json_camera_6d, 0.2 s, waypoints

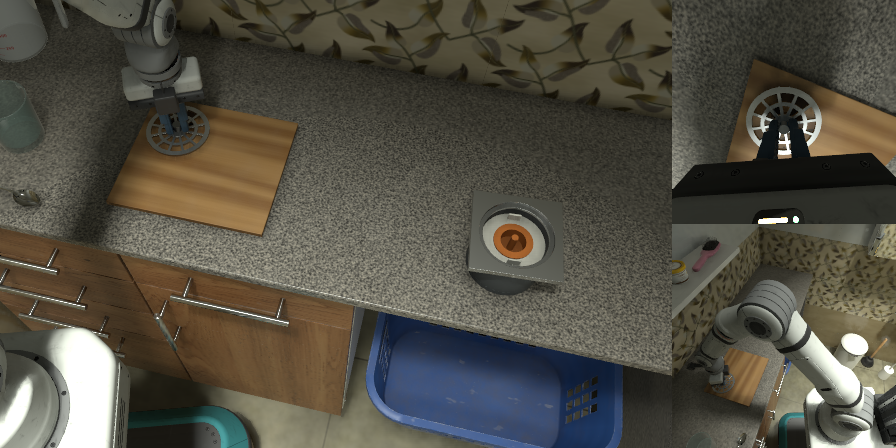R -259 -162 1049, -2 50 87, 97 -19 13, 13. Camera 861, 2 -50 -87
{"arm": {"position": [-0.259, -0.162, 1.049], "rotation": [-0.233, -0.844, 0.483, 0.972, -0.193, 0.132], "gripper": 0.013}}

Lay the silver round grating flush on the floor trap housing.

{"arm": {"position": [-0.256, -0.166, 1.040], "rotation": [-0.241, -0.842, 0.482, 0.970, -0.200, 0.136], "gripper": 0.000}}
